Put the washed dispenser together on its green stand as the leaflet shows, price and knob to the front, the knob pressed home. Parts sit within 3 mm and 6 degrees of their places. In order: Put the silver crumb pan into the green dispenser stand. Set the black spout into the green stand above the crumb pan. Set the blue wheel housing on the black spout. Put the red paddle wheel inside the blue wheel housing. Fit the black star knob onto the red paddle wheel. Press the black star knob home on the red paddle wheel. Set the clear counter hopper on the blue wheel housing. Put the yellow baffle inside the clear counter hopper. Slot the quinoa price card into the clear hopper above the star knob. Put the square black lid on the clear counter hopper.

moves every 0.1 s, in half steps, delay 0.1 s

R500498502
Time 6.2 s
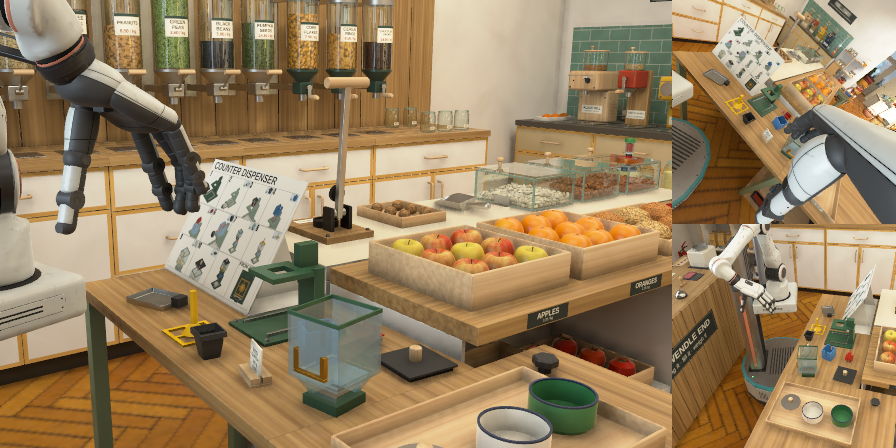C513 R432547473500600501558500581136t521485675i530648677m506649678r482650673l460647646e362467528

B499498500
B497493500
R500500502 B493486500
B489478500
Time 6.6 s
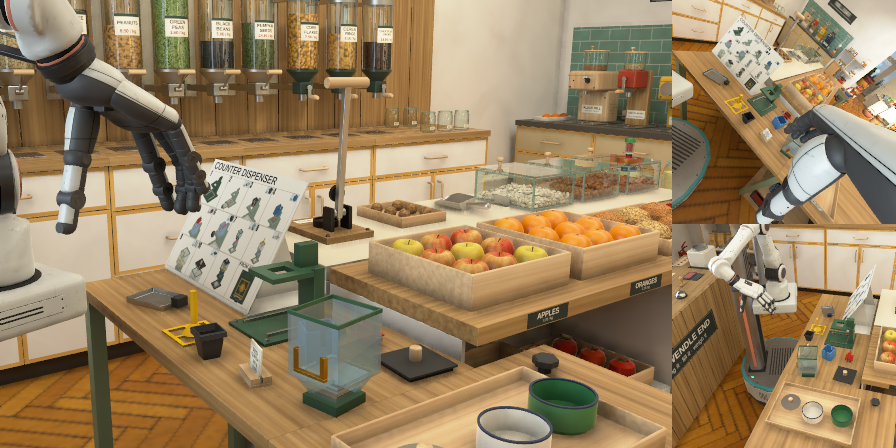C513 R433547472500600501558500581136t521485675i530648677m506649678r482650673l460647646e363467527

B486471500
B484465500
B481459500
B478454500
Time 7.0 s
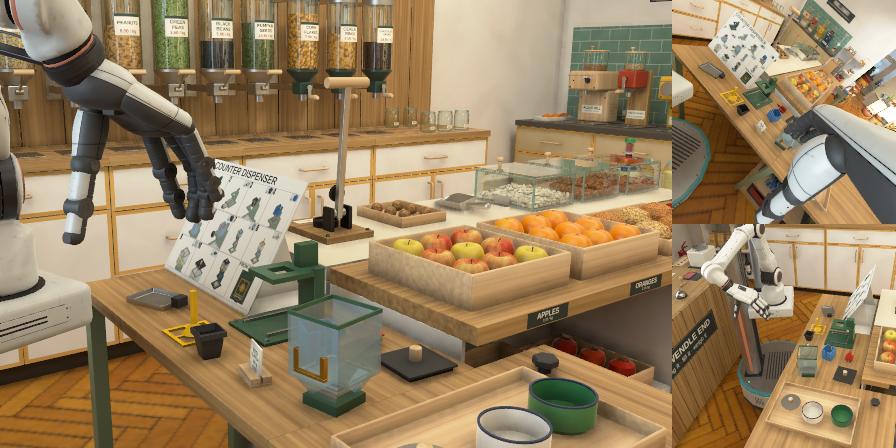C513 R440547459500600501558500581136t521485675i530648677m506649678r482650673l460647646e369467516

B476449501
B474445501
B473443500
B471438500
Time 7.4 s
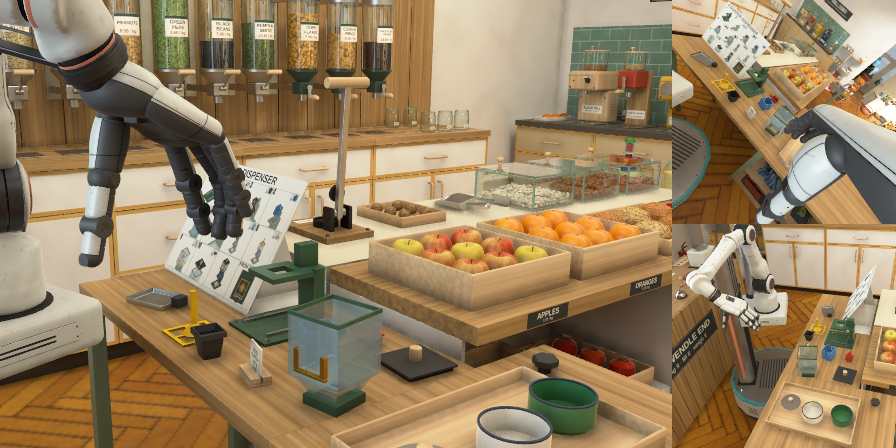C513 R453547437500600501558500581136t521485675i530648677m506649678r482650673l460647646e381467495

B470437500
B469436500
B470436500
B470436501
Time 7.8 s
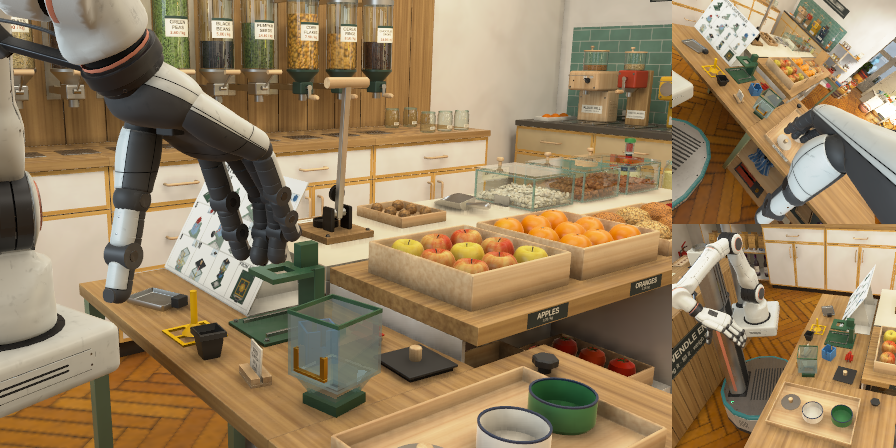C513 R467547410499600501558500581136t521485675i530648677m506649678r482650673l460647646e395467468

B471438501
B471439500
B472442500
B474446500
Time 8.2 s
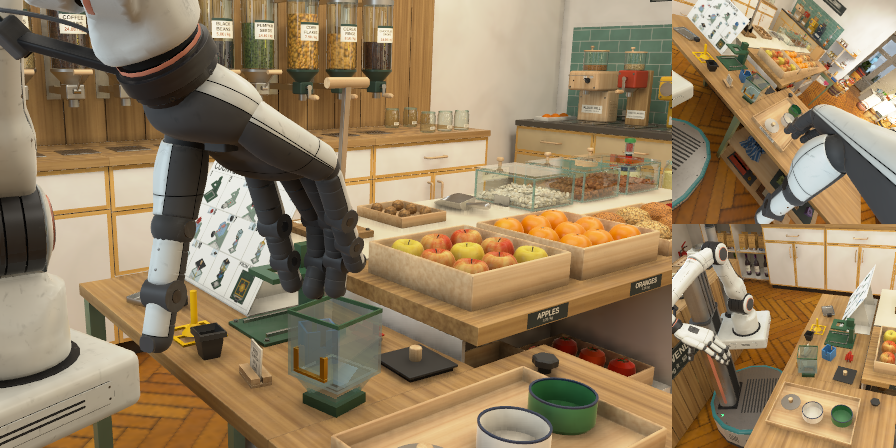C513 R480547387499600501558500581136t521484675i530648677m506649678r482650673l460647646e410467442

B477451500
B479456500
B482462501
B485468500
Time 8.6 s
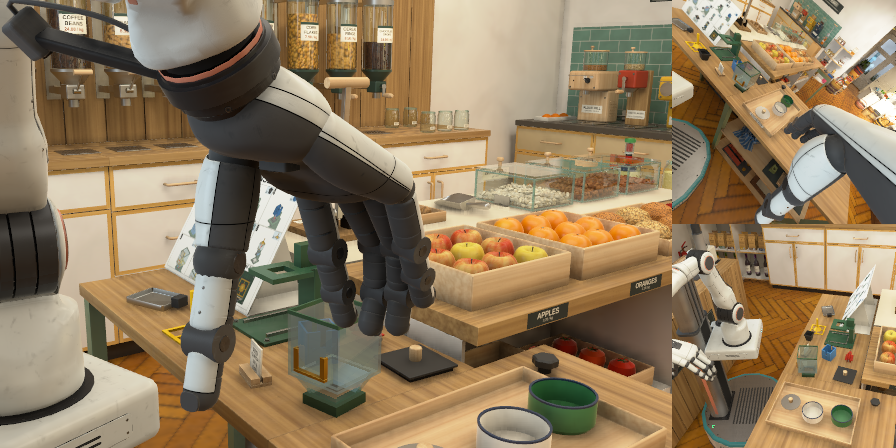C513 R493547364499600501558499581136t521484675i530648677m506649678r482650673l460647646e422467421

B487474500
B491481500
B494487500
hold
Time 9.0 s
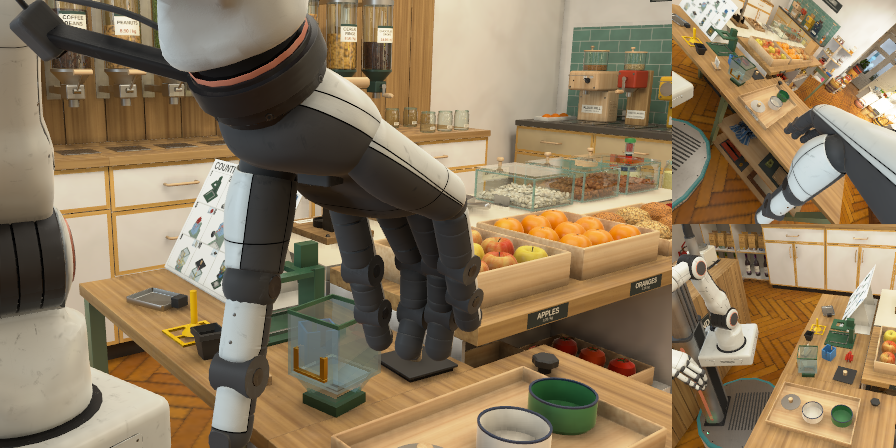C513 R499547353499600501558499581136t521484675i530648677m506649678r482650673l460647646e428467409

hold
hold
hold
hold
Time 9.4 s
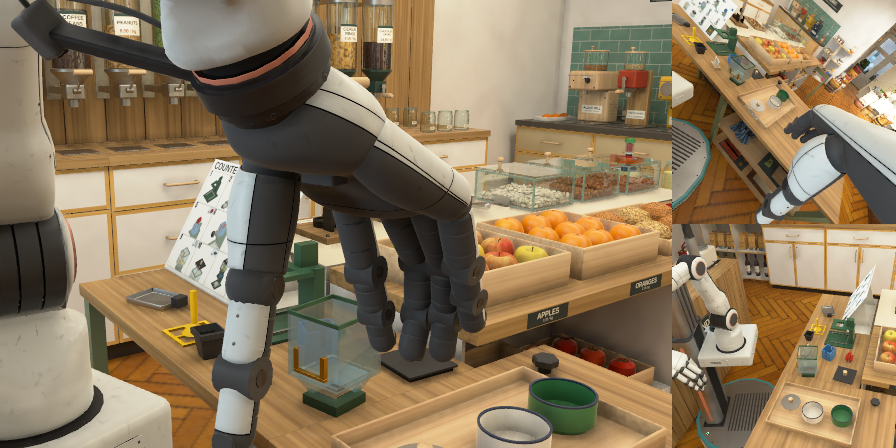C513 R499547353499600501558500581136t521484675i530648677m506649678r482650673l460647646e429467408

Rm500499500
Ri498500500m500483501r500491501l500499501
Ri495500500m501439481r500454496l502475509
Ri493500499m502420447r502415462l507431500
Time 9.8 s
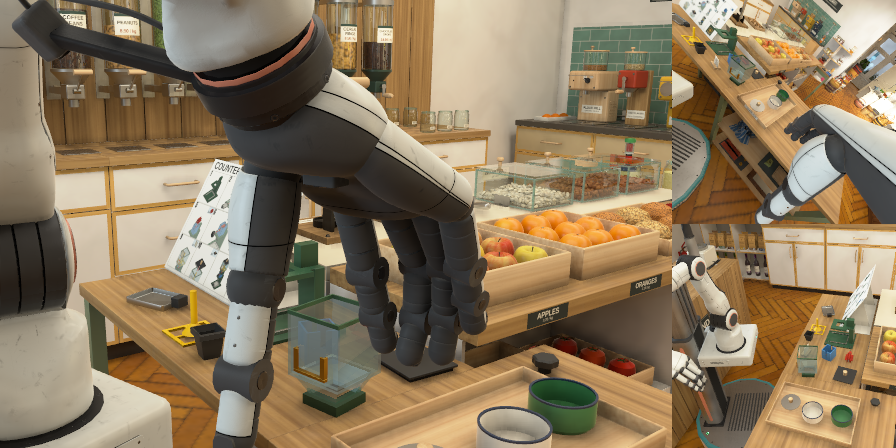C513 R499547353499600501558500581136t521485675i529648677m506644678r482647673l460647646e429467408

Ri494500499m503441437r503426433l510414462
Rm502478456r503464432l506444435
Rm501495483r501493463l502483445
Rm500499492r501500488l501500479
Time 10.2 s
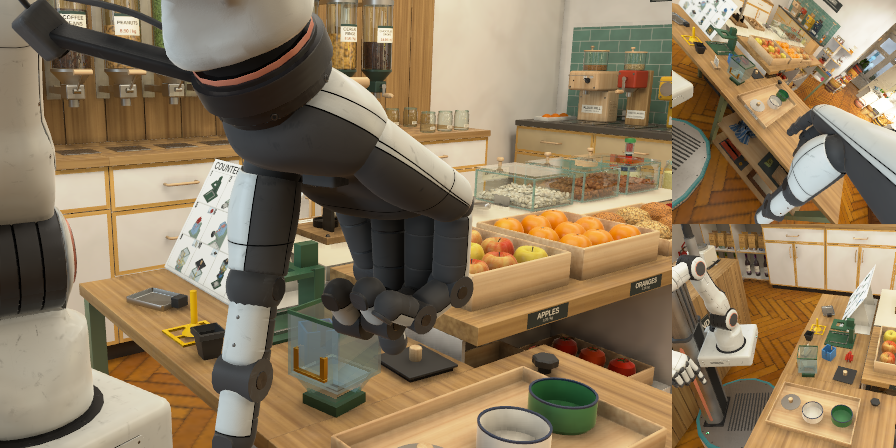C513 R499547353499600501558500581099t521484675i522648676m509562615r485557608l470554611e429467408

Rm500500494r500500497l501500497
Rr500500498l501500497
Rr500500498l501500497
Rl501500497
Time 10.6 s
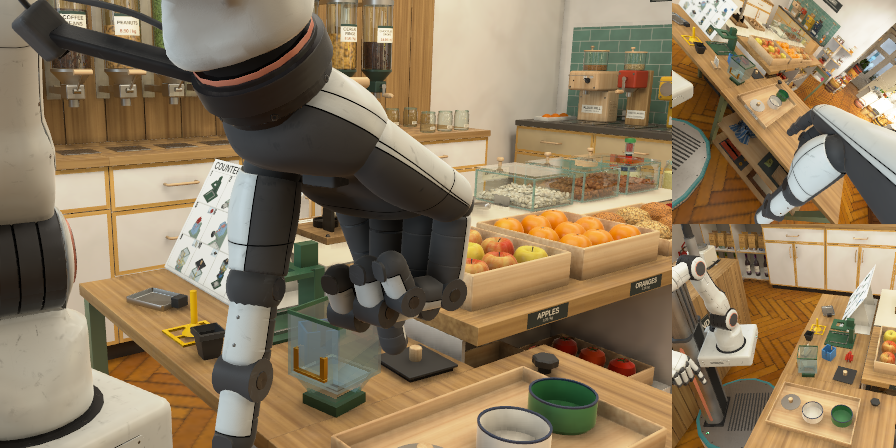C513 R499547353499600501558500581099t521484675i522648676m509562606r486557595l470555587e429467408

Rl500500498
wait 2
R501492514500500506500t500505501i500487502
R501484530499500514500t500511501i500482502
R502478552496502524500t500512501i500483501
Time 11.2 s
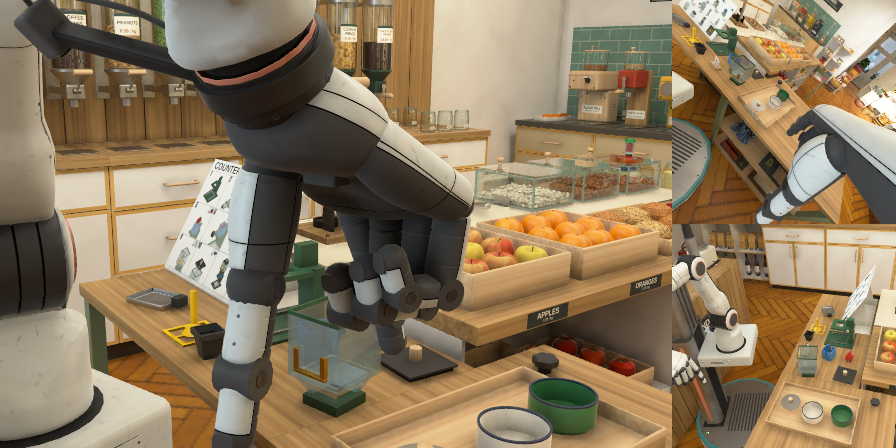C513 R499547354498600501558500581096t521486676i522644677m509562605r486557594l470555585e429467408

R500476574495502532500t500513500i500487500
R496478598491502537500t500512500i500487500
R493484612489504539500t500512500i500487500
R488492619485504537500t500513500i500487500
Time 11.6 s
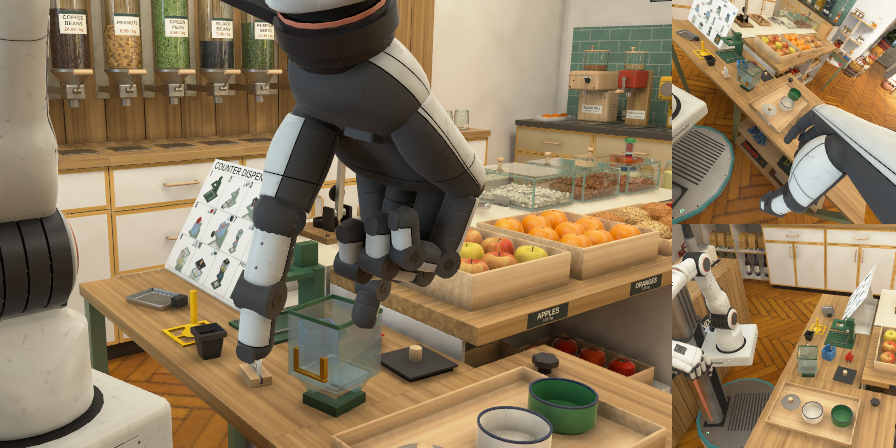C513 R498542369475597497557517580068t522503677i522622678m509562605r486557594l470555585e428465416

R482500619483504533500t500512500i500495500
R478506623480504526500t500511500i500495500
R476510618480504520500t500503500i500499500
R474512620479504514500t500507500i500489499m500500498r500500498l500501498
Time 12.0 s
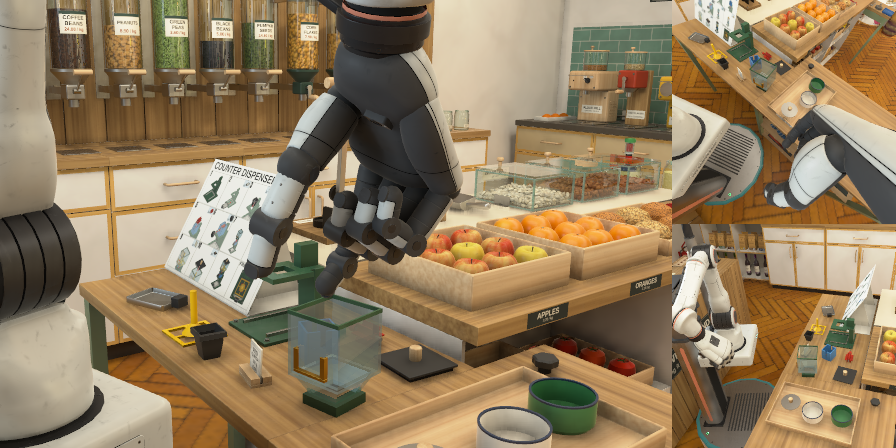C513 R493541390454587486553540575049t522517677i522611678m509562605r486557594l470555585e421463427

R474514616479504510500t500501500i500498500m500501500r500501500l500501500
R470516618477504508500t500504500m500500501r500500501
R470520618478504504500r500500501l501500501
R470520614480502500500t500503500
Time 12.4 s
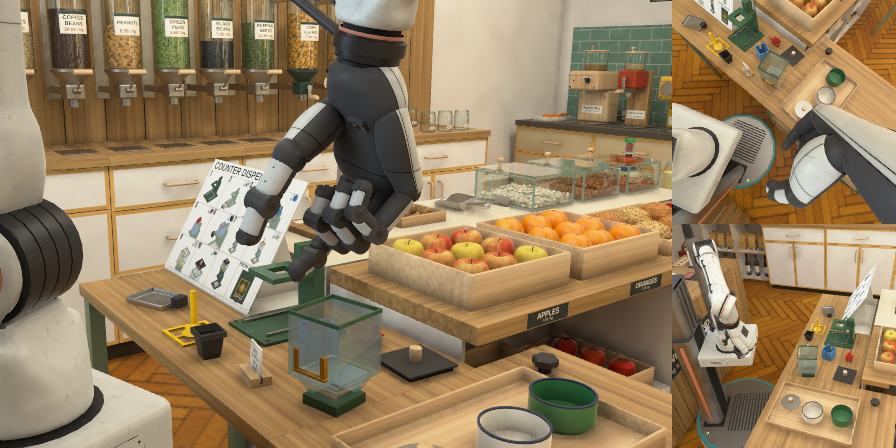C513 R486544418443576469548561563041t522522677i522607678m509562605r486557594l469556585e410463432

R469520612482502499500
R469522612482502495500
R467524610483502493500
R465524609485502491500
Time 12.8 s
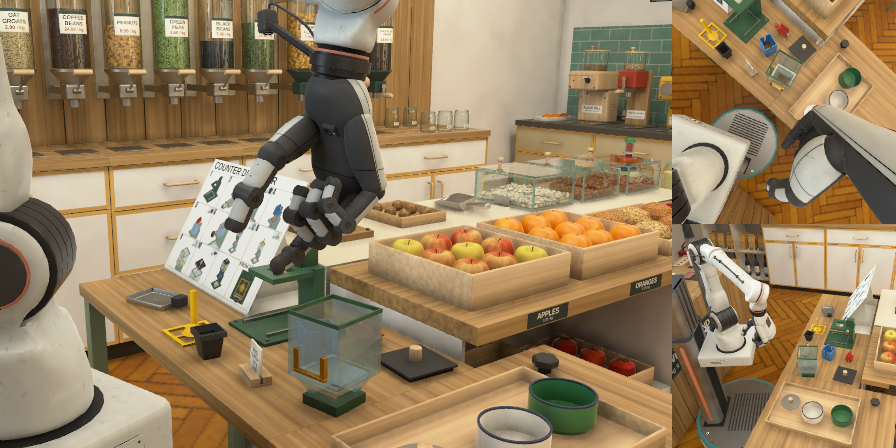C513 R479549442443570457549571551039t522525677i522608678m509562606r486557594l470556585e404463429

R467524608487502489500
R465526611487500485500
R465526611489500483500
R462526613491500483500
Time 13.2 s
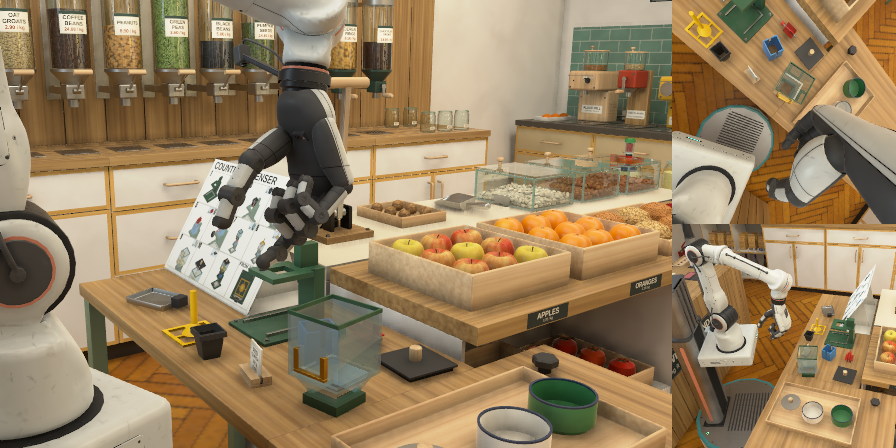C513 R472554464449568446555573540039t522525677i522608678m509562606r486557594l470556585e406463426

R461528611494498481500
R461530611498498480500
R461530609500498480500
R461530607502496480500
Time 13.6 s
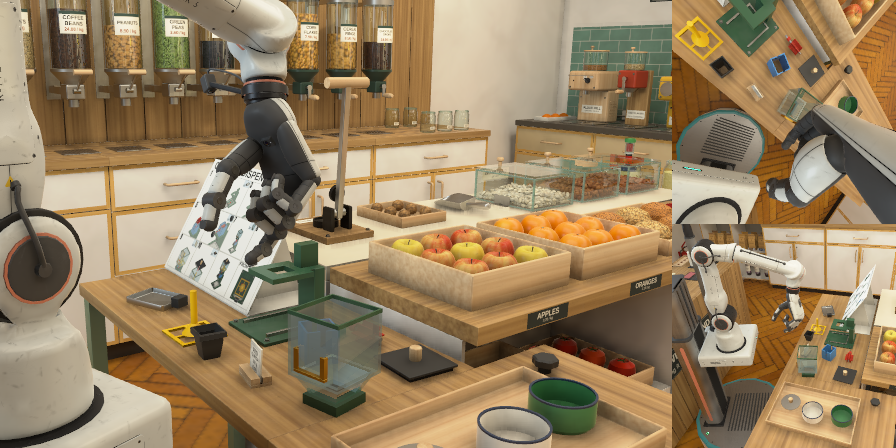C513 R464560488461570440565567536039t522525677i522608678m509562606r486557594l470556585e413463431

R461530607504496480500
R459530607508494481500
R459532607510494481500
R459532605512494481500
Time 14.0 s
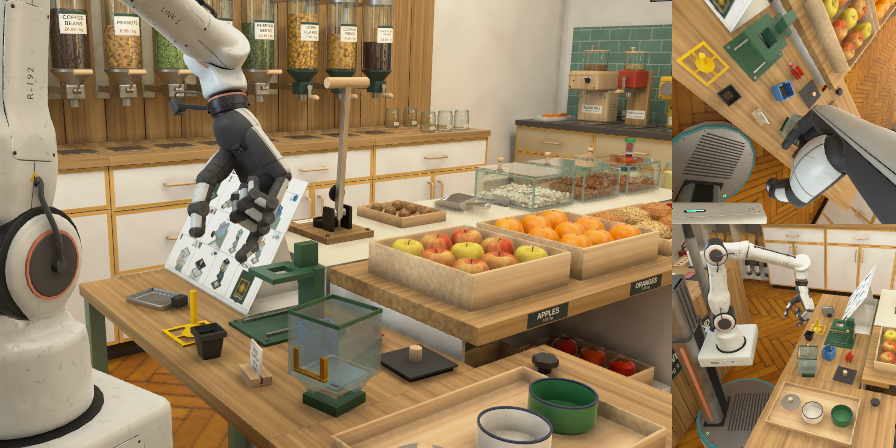C513 R457567512476575439573556540039t522525677i522608678m509562606r486557594l470556585e418464443

R461534603516492481500
R461534601517490483500
R460534601519490486500
R462536599521488488500
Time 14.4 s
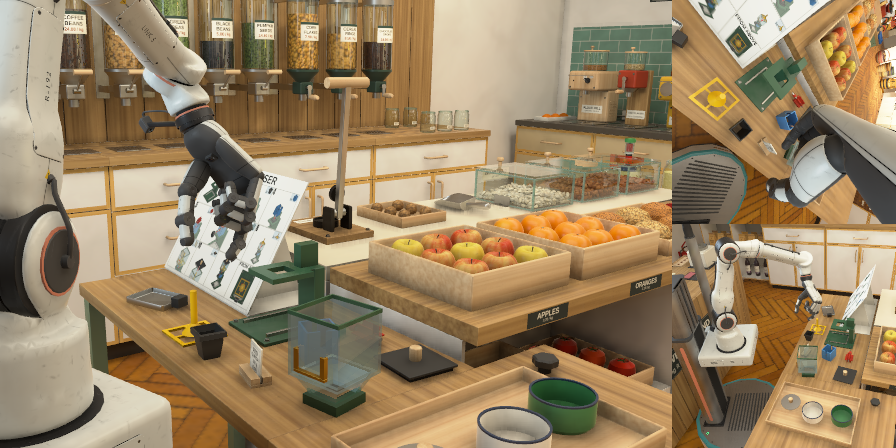C513 R448575535492583444577541549039t522525677i522608678m509562606r486557594l470556585e418466456

R462538599525488488500
R462538597527488492500
R462540597527486494500
R464542595528484496500
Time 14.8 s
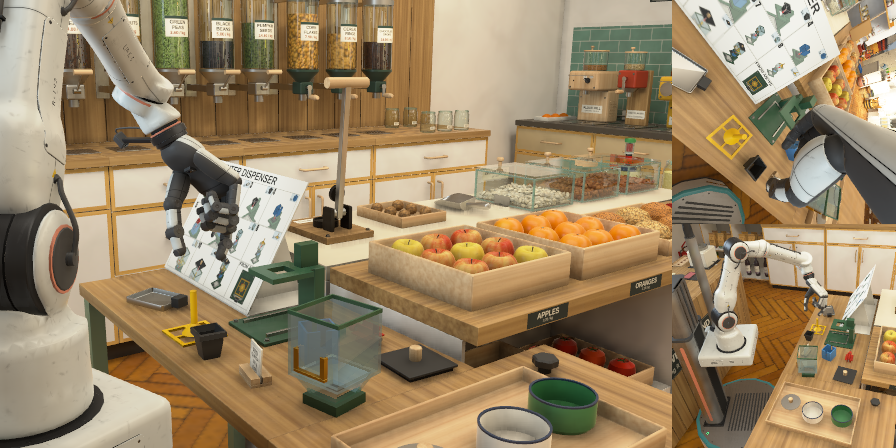C513 R440583557504590457575525561039t522525677i522608678m509562606r486557594l470556585e414471468

R464544595530482500500
R466544592530482504500
R464548591530482506500
R464552589529482510500
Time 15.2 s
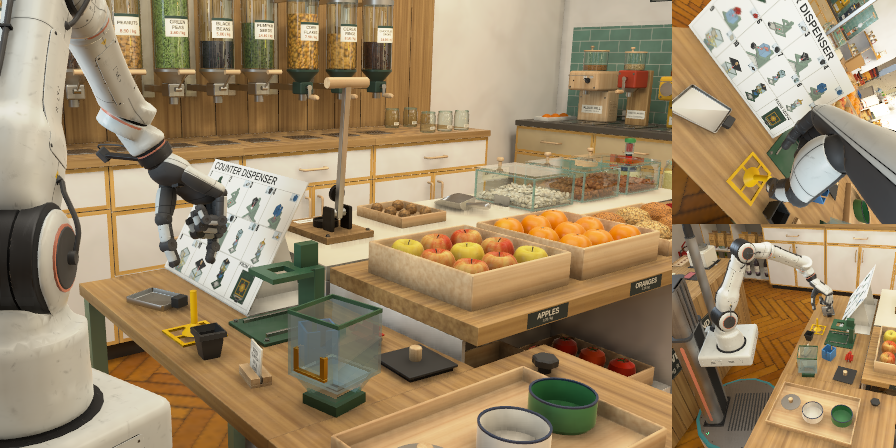C513 R431593579510597476566512574039t522525677i522608678m509562606r486557594l470556585e412475477

R467556586527482512500
R472556574523484512500
R477554562519488512500
R484542543513492509500
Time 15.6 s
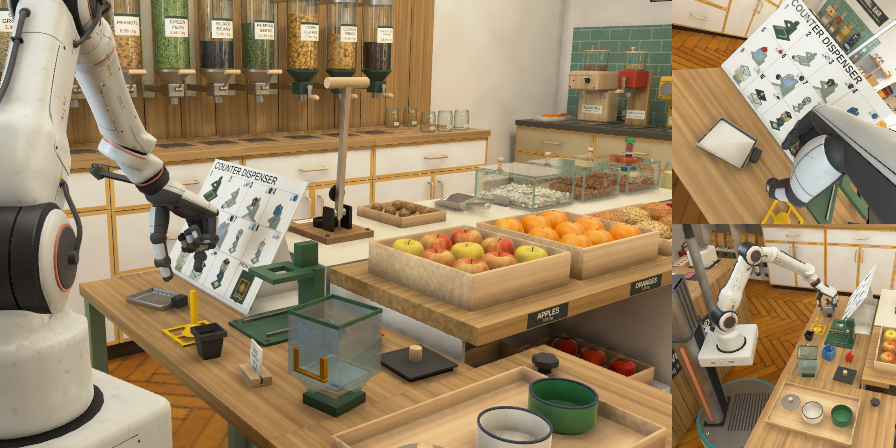C513 R423604597505600492556504582039t522525677i522608678m509562606r486557594l470556585e411482487

R492530527510496505500
R499516514506498502500
hold
hold
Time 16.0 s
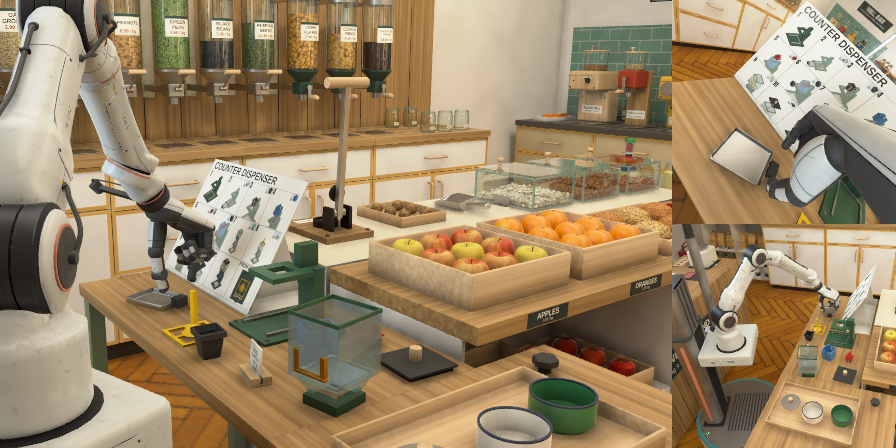C513 R419613606500600499551501586039t522525677i522608678m509562606r486557594l470556585e411487492

R504498498
hold
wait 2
R502496496
hold
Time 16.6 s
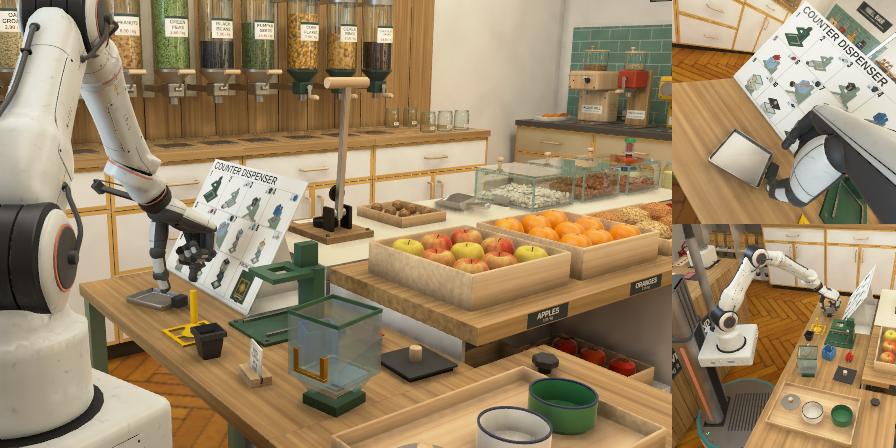C513 R419613606500600500551500586039t522525677i522608678m509562606r486557594l470556585e411487492

R502496496
hold
hold
R500502496t500504500i500497500
R499508492t500506500i500496500
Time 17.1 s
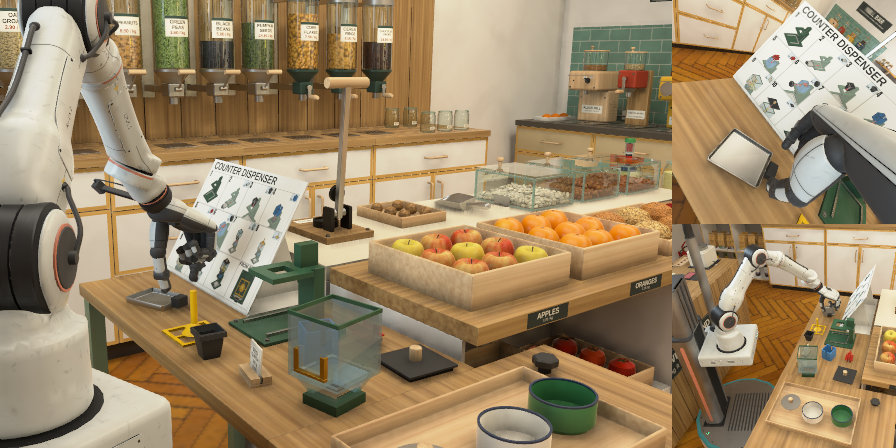C513 R419613606500600500551500586039t522525677i522608678m509562606r486557594l470556585e411487492

R499520490500502502500i500496500
R499526492t500505500i500496500
R501530492t499504500i499496500
R500528494t500504500i500496500
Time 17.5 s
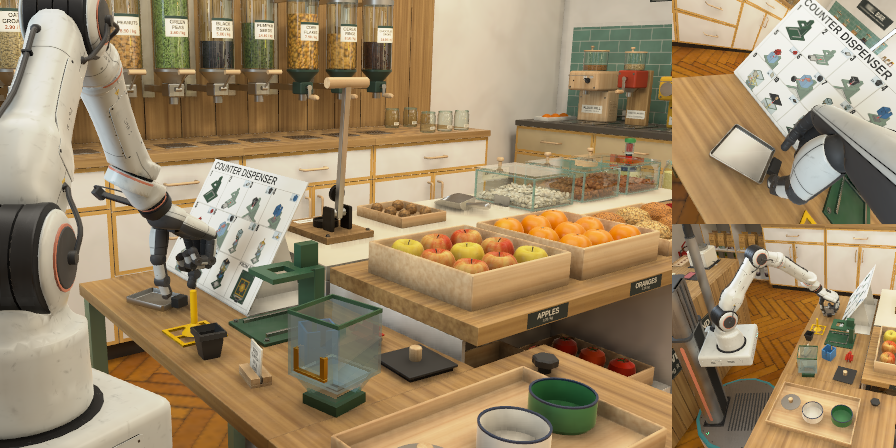C513 R419616605499600499552501585031t522530677i522604678m509562606r486557594l470556585e411488493

R500520496t500504500i500495500
R500514498t500504500i500495500
Rt500504500i499495500
Rt500504500i499495500
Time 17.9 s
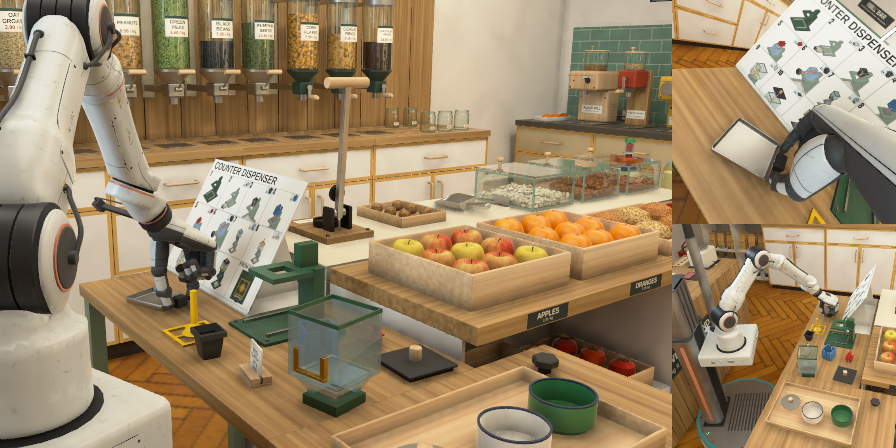C513 R419622604499600499552501585023t521536677i522598678m509562606r486557594l470556585e411490495

Rt500504500i500495500
Rt500505500i500494500
Rt500505500i500494500
Rt500505500i500494500
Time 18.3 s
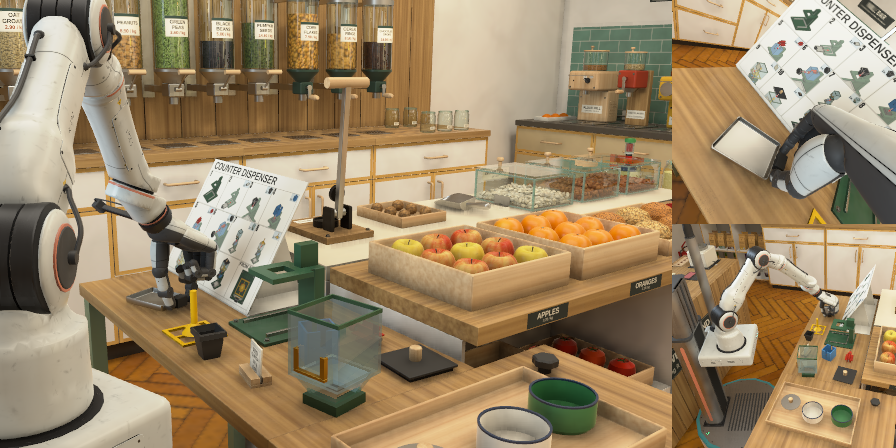C513 R419622604499600500552501585015t521541677i522592678m509562606r486557594l470556585e411490495

Rt500504499i500495499
Rt501513496i502486496m500500496r500500497l500500497
Rt502522493i504478492m500499495r500500496l501500496
R500490498t502525492i504476491m500500495r500500496
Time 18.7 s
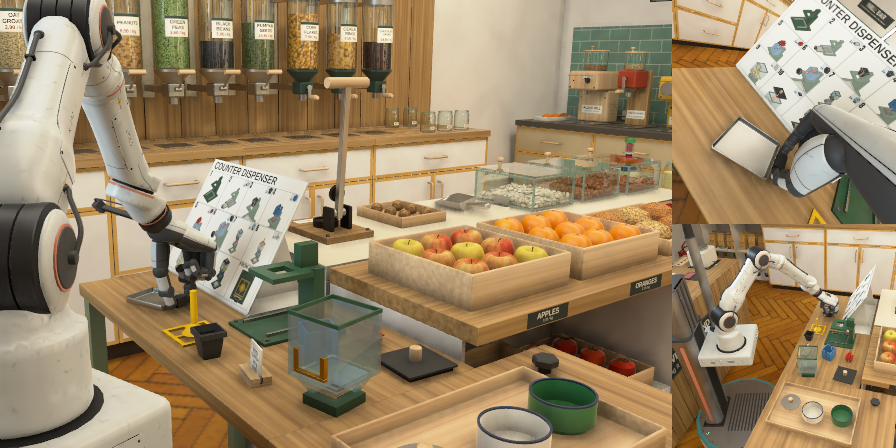C513 R419622604499600500552501585011t522543677i522589678m509562603r486557592l470556583e411490495

R498478498t502526492i504475492m500500495r500500496l501501496
R498456498500504500500m500500495r500500496
R498436496500510502500m500500496r500501496l501501497
R503420488498520506500m500500496r500501496l500501497
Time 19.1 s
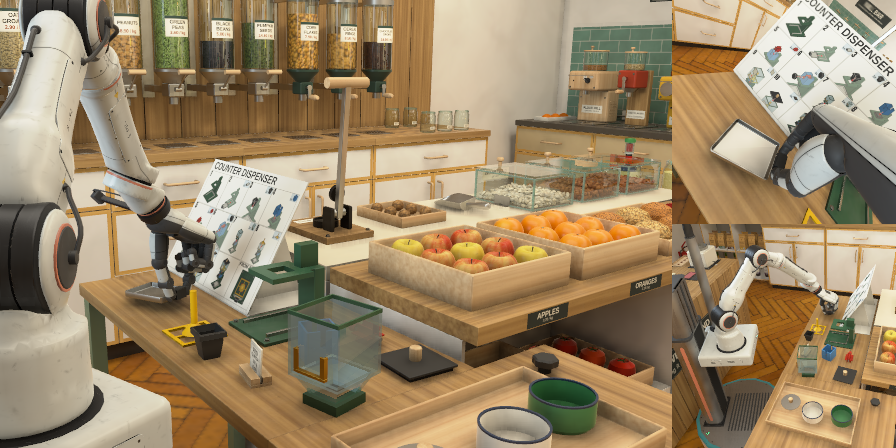C513 R419618604499600500553501585010t521544677i522588678m509562598r486557587l470557579e411488493

R512412479495530510500m500500496r500501496l500501497
R523420466495542514500m500500496r499501496l500501497
R536436453493552513500m500501496r499501497l500501497
R547458442489556513500
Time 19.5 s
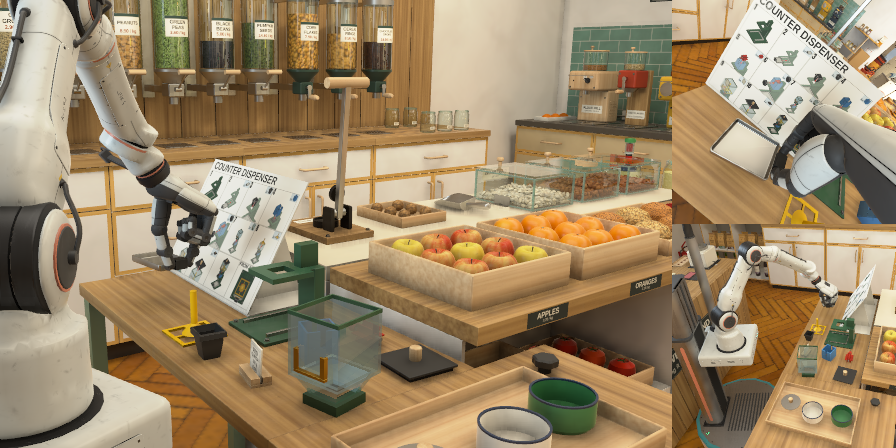C513 R421601600492600499571506571010t521544677i522588678m509562593r486558583l470558575e411481485

R554474434487558511500m500502498r500502498l500501498
R558492429487558509500
R560504427485560507500
R560514427486560503500r499502499
